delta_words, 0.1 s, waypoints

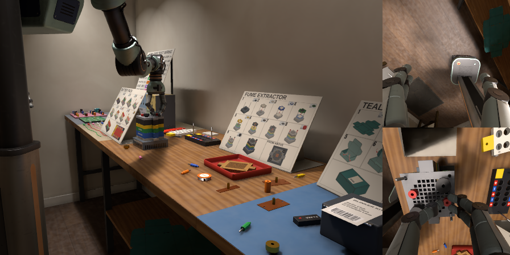R -167 182 1423, 0 100 1, 85 0 53, 7, tips 0 -13 146, 12 11 147, -12 11 148. L -759 129 1278, 0 100 0, 99 0 -14, 126, tips 0 75 145, 12 -74 147, -12 -74 147. Base. Camera 350, 0 18 98, 100 0 0

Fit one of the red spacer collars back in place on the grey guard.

R right 3 up 20 near 3 tipaway 0 close 7t500507497i500497499m500496498 L right 0 B500500500
